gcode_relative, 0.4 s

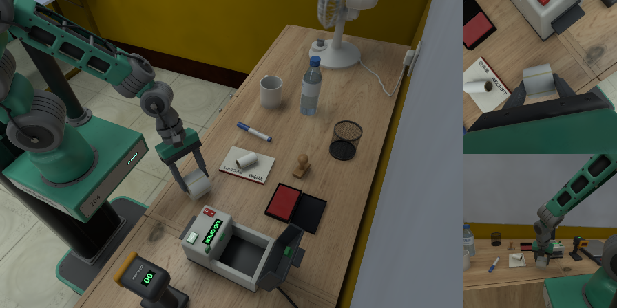R 382 135 56, 33 -15 -93, -42 -91 0, 62. Camera 774 -271 804, -34 55 -76, 89 46 -7

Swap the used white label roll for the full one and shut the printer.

G91 G1 X4.0 Y-2.9 Z21.8 A0.0 B-0.1 C0.9 S51.9
